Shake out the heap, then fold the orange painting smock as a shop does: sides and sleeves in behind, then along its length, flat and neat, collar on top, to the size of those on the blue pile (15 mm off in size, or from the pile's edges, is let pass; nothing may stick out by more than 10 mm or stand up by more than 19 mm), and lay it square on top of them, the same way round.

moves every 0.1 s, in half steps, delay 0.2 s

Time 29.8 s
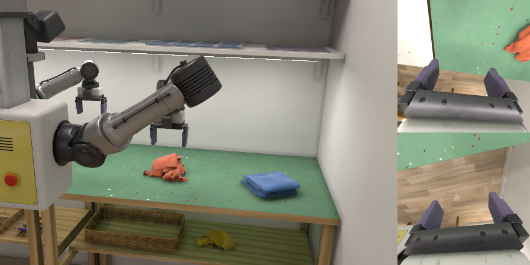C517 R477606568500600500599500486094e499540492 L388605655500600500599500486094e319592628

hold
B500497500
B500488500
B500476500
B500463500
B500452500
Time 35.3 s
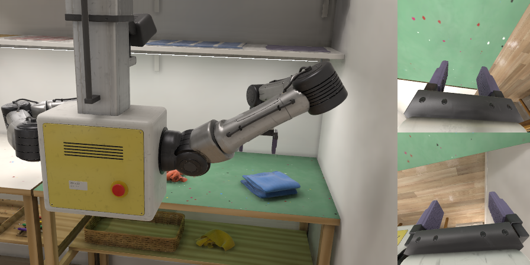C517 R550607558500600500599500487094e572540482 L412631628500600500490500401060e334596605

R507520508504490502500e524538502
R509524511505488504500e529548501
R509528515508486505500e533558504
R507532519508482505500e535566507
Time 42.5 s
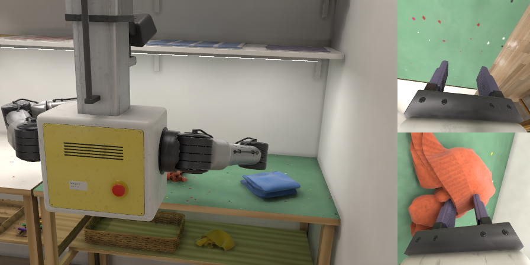C517 R474657650492571570492429570038e550619582 L412631628500600500490500401060e334596605

R499498503500500500490
R500500500500500500490
R500500500500500500490
R498500501500500500491
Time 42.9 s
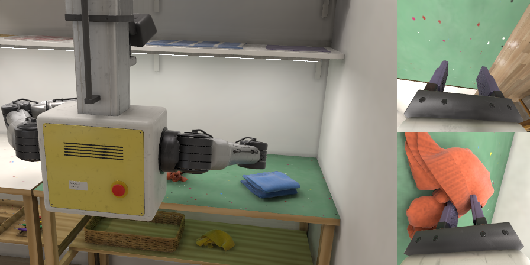C517 R474657651492571570492429570028e550618582 L412631628500600500490500401060e334596605

R499500503
hold
hold
R500500500500500500497
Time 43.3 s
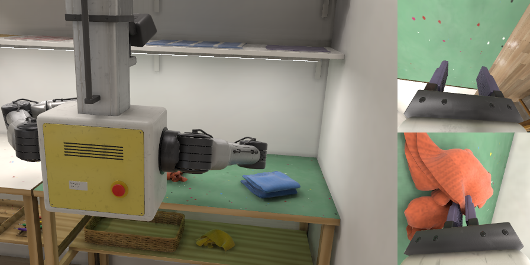C517 R473657652492571570492429570010e549618582 L412631628500600500490500401060e334596605

hold
hold
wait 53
R501486497
R502472496
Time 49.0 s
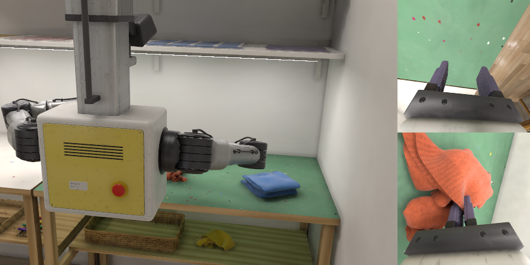C517 R473657652492571570492429570007e549618582 L412631628500600500490500401060e334596605

R504466495
R505468492
R504466488
R506464487
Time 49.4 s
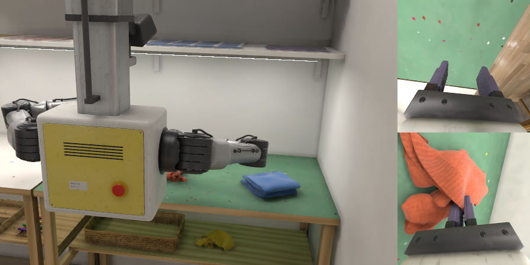C517 R474652651492571570493429570007e550616582 L412631628500600500490500401060e334596605

R507462484498504501500
R508462483497508499500
R508462479497510499500
R508462474496510500500e504474502
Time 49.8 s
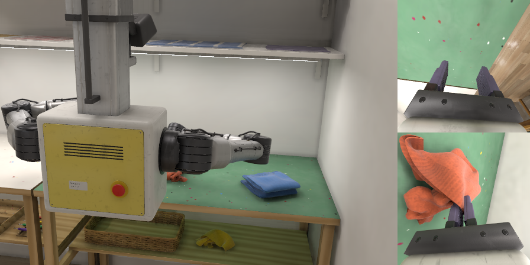C517 R475644648494571570494430571007e553612582 L412631628500600500490500401060e334596605

R507462470496510500500e505474501
R511460468496510500500e509472499
R512460462496510500500e508478498
R513458459496508500500e511476495
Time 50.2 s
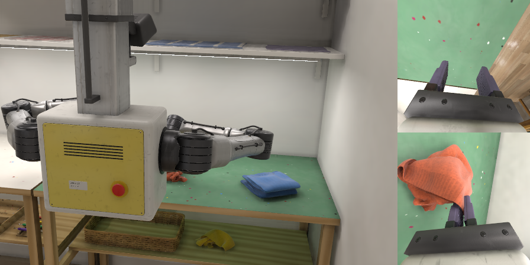C517 R477636643498573569498431573007e554608582 L412631628500600500490500401060e334595605

R511460456496508500500
R514458454495510499500
R514456450495510499500
R513458452497508499500
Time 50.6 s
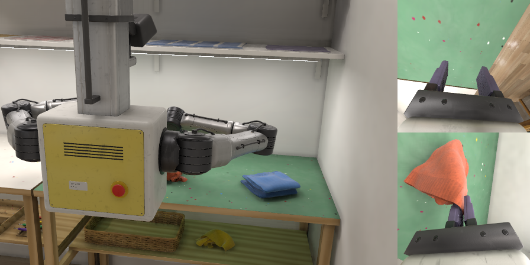C517 R479628634502575566504434575007e556603581 L412631628500600500490500401060e334596605

R509474469497506499500
hold
hold
R498502501
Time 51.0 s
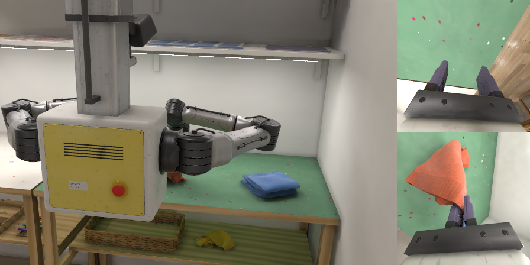C517 R482620625507577564508436576006e558598580 L412631628500600500490500401060e334596605

hold
hold
hold
hold
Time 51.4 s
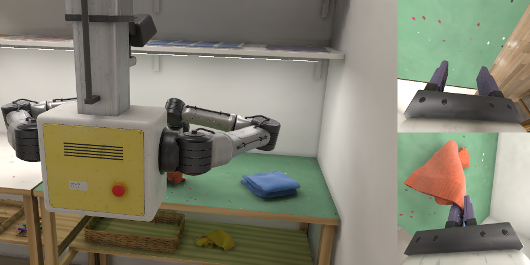C517 R482620625507577564508436576006e558598580 L412631628500600500490500401060e334596605

hold
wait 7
L513506490506512491497
L525512480512522481500e488508491
L529516475514526477500
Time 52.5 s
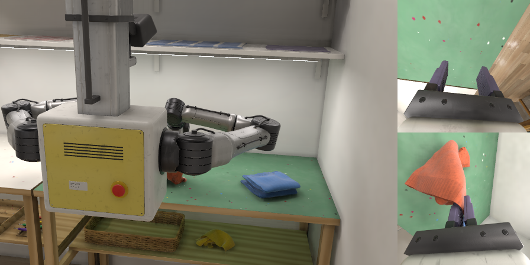C517 R482620625507577564508436576006e558598580 L412631628501600501489501401060e334596605

L529514475516526476500
L530514477516526476500
L531512479515526475496
L531512479513526476500
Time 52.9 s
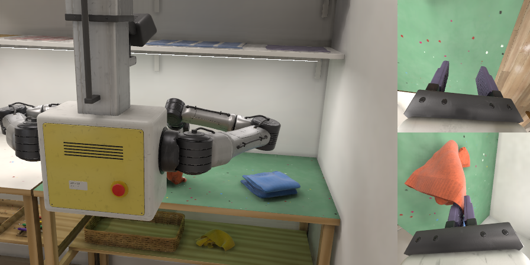C517 R482620625507577564508436576006e558598580 L418634623518598510472515405057e331599603

L531512481514524477500
L532512483516526476500
L532510483516526476497
L532510483516526476500
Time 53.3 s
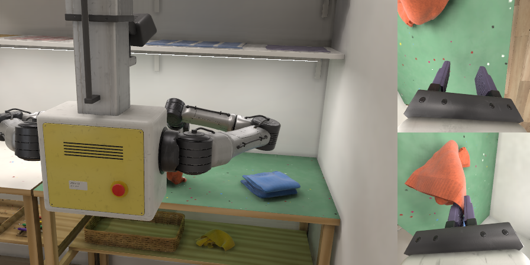C517 R482620625507577564508436576006e558598580 L426637618540591515457533416053e327605599

L533510485516524476500
L533510489518520480500
L534508491522518482500
L534508491524516481500
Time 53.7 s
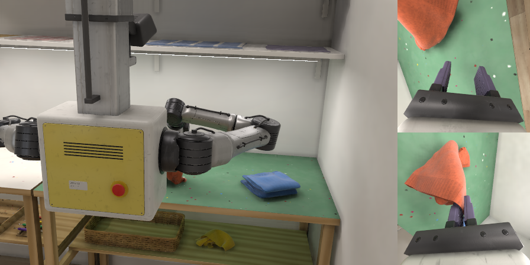C517 R482620625507577564508436576006e558598580 L432639616555582517450548428050e326610597

L532508490524514481497
L532510490523514484500
L533508492523514484496
L533508492525514483500
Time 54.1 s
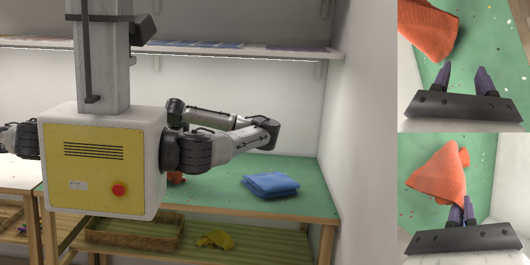C517 R482620625507577564508436576006e558598580 L439641614567570523451566443050e327616596

L533508492525514483500
L533508492525514483500
L534506494525514483500
L534506494525512483500
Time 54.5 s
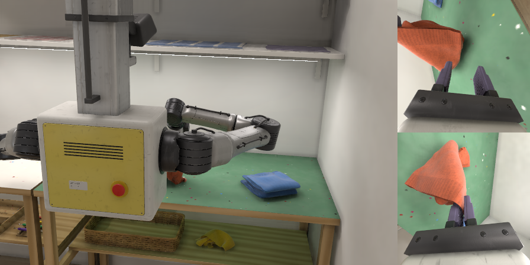C517 R482620625507577564508436576006e558598580 L447643612579555527455582464046e329624595

L534506494525514483497
L534506494523514484500
L531506493521512485500
L520504495514508489500
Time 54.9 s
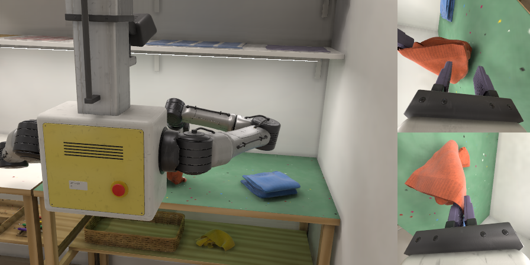C517 R482620625507577564508436576006e558598580 L454644610588540527463591484045e332631593

hold
R500498500501500502500
hold
R500500500
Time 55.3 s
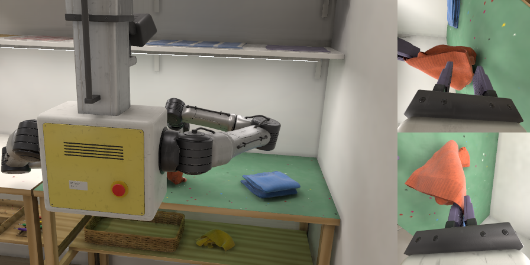C517 R482620625507577564508436576006e558598580 L457644610590534526467594491043e334634592

hold
hold
hold
hold
hold
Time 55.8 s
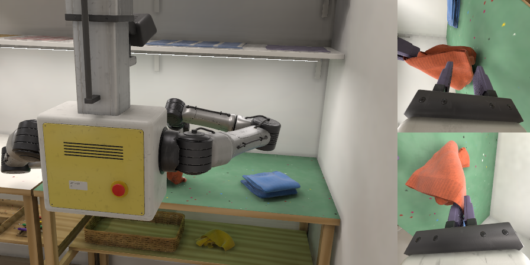C517 R482620625507577564508436576006e558598580 L457644610590534526467594491043e333634592

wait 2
L518510506492498495497
L533522513488496491500
L541524513486494488500
L537520510484494489496
L531514509484494489500
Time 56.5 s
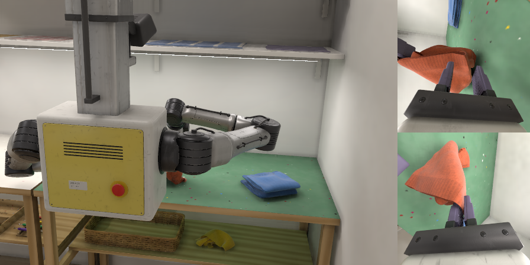C517 R482620625507577564508436576006e558598580 L462648612591531526472595483040e339640592

L529508508487494489500
L529504508491496494500
L525502506496498498496
L520500506
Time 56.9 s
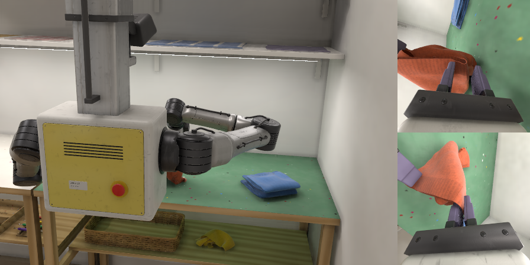C517 R482620625507577564508436576006e558598580 L469650613592528526480594473036e345646591

L518498506500500500497
L518498506
L515498505
L508498502
